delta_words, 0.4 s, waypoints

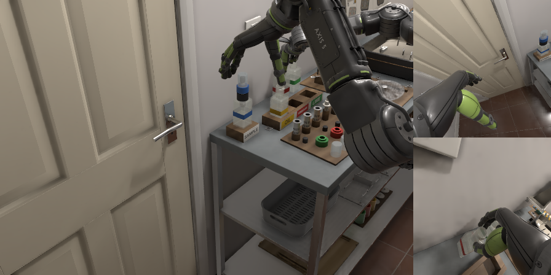R 266 694 1546, -15 98 14, 6 -13 99, 39, tips 15 20 124, 24 74 125, 6 74 125, -10 40 66, -22 39 59. L 88 389 838, 0 100 0, 86 0 -52, 96, tips 15 12 123, 21 -106 124, 4 -106 125, -13 -107 122, -28 -104 102. Base. Camera 831, -2 54 84, 100 4 0

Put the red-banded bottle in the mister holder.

R down 5 tipaway 0 close 5t499502500i499498500m500497500r500500500l500500500 L right 0 B500500500
